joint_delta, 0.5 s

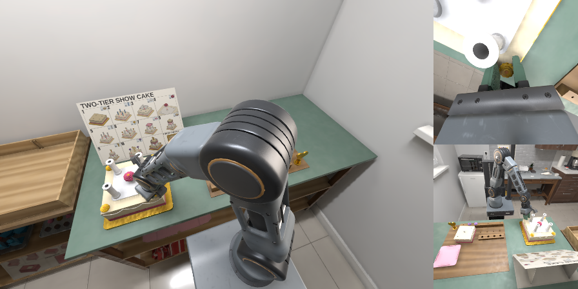R joints -44 10 130 -7 21 13, 354 270 114, 27 20 -94, 60 -80 0, 27. Torso joints 457. Base. Camera 14 141 683, 63 -21 -75, -32 -95 0

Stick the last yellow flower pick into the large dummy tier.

R499510503493488510494 B500500500
